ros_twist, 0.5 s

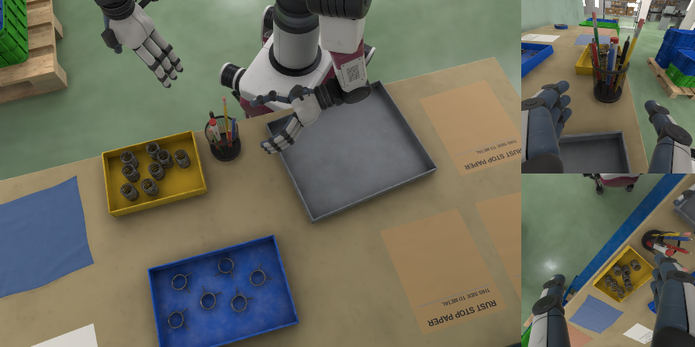R 578 -101 1072, 0 0 -100, 0 100 0, 126, tips 0 -75 145, 23 74 147, 0 74 147, -23 74 147. L 507 149 900, 66 -67 -34, -71 -71 0, 112, tips 0 65 145, 23 -64 147, 0 -64 147, -23 -64 147. Camera 924 419 1764, -32 -22 -92, -50 87 -4

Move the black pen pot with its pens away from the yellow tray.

right_twist: {linear: {x: 0.000, y: 0.000, z: 0.000}, angular: {x: 0.00, y: 0.00, z: 0.00}}
right_gripper: {position: 0.126}
right_thumb: {thumb_x: 0.000, thumb_y: 0.000, thumb_z: 0.000}
right_index: {index_x: 0.000, index_y: 0.000, index_z: 0.000}
right_middle: {middle_x: 0.000, middle_y: 0.000, middle_z: 0.000}
right_ring: {ring_x: 0.000, ring_y: 0.000, ring_z: 0.000}
left_twist: {linear: {x: 0.093, y: -0.092, z: -0.027}, angular: {x: 0.00, y: 0.00, z: 0.00}}
left_gripper: {position: 0.102}
left_thumb: {thumb_x: 0.000, thumb_y: -0.013, thumb_z: 0.003}
left_index: {index_x: 0.000, index_y: 0.006, index_z: 0.002}
left_middle: {middle_x: 0.000, middle_y: 0.006, middle_z: 0.002}
left_ring: {ring_x: 0.000, ring_y: 0.006, ring_z: 0.002}
